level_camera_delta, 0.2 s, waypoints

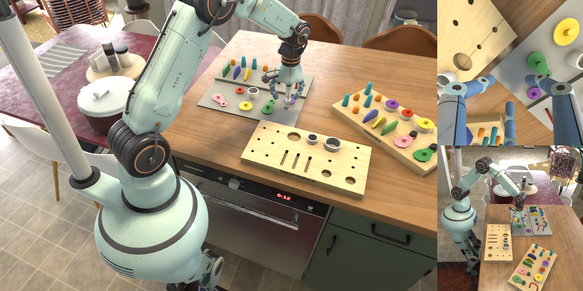R 199 670 839, 1 100 0, 12 0 99, 60, tips 0 -38 146, 33 19 146, -33 19 146. Base. Camera 1690, -4 73 68, 100 6 0

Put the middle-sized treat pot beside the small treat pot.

R468500544500484501499t500500500i500500500m500500500 B500500500
